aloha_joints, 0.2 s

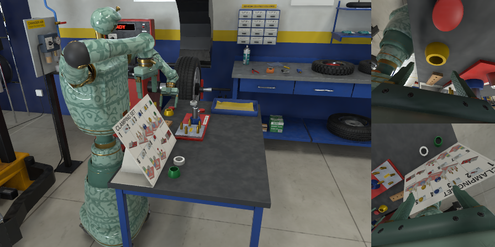R joints 136 51 -111 119 -97 107 -135, 379 -219 340, 0 0 -100, -26 -97 0, 95. L joints 84 90 -114 116 130 -55 109, 299 336 64, 1 -58 -82, 100 1 0, 92. Torso joints 370. Base. Camera 817 -1324 723, -21 88 -41, 97 23 -1
[1.463, 1.579, -1.992, 2.022, 2.265, -0.952, 1.896, 0.83, 2.365, 0.884, -1.931, 2.083, -1.700, 1.875, -2.364, 0.86, 0.370, 0.000, 0.000, 0.000]

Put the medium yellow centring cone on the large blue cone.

[1.435, 1.546, -2.009, 1.985, 2.271, -0.906, 1.846, 0.78, 2.365, 0.883, -1.932, 2.081, -1.700, 1.875, -2.365, 0.86, 0.370, 0.000, 0.000, 0.000]
